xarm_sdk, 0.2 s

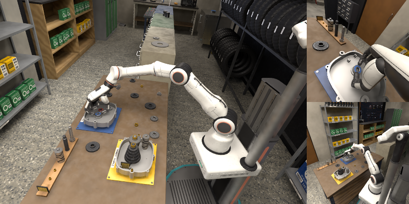R 764 -262 44, -3 23 -97, 98 20 2, 18, tips 24 39 155, 24 92 157, 9 63 89, -14 61 79, -31 59 72. Base. Camera 631 722 839, -18 -80 -57, -98 14 10
arm.set_servo_cartesian([764.4, -262.4, 43.6, 178.9, -13.1, 101.8])
arm.set_gripper_position(113)
arm.move_thumb(23.8, 38.5, 154.9)
arm.move_index(24.3, 92.5, 156.6)
arm.move_middle(8.9, 63.5, 89.5)
arm.move_ring(-14.0, 61.0, 79.2)
arm.move_little(-31.0, 59.0, 71.7)
base.move(0.0, 0.0, 0.0)

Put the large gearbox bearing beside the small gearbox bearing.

arm.set_servo_cartesian([765.2, -265.2, 43.4, 178.7, -12.5, 101.9])
arm.set_gripper_position(20)
arm.move_thumb(25.1, 51.0, 149.9)
arm.move_index(26.4, 81.0, 151.5)
arm.move_middle(8.9, 63.0, 89.7)
arm.move_ring(-14.2, 61.4, 78.9)
arm.move_little(-30.3, 58.7, 72.2)
